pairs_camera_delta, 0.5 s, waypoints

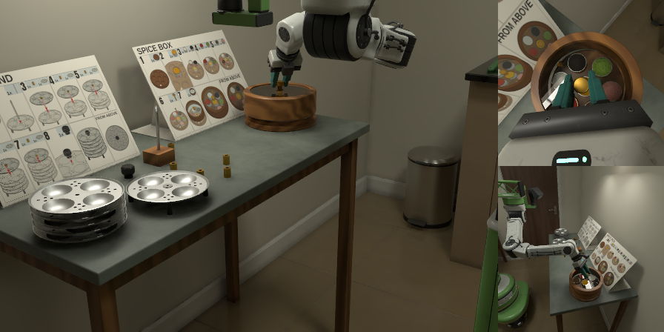R 96 -268 1881, -13 55 83, 97 -11 22, 29. Base. Camera 546, -2 -94 -35

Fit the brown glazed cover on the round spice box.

position x=+1 y=+21 z=+6 rotation rx=+0.0 ry=+0.1 rz=+0.0 grip=-13 | base forward=+0 left=+0 turn_left=+0.0
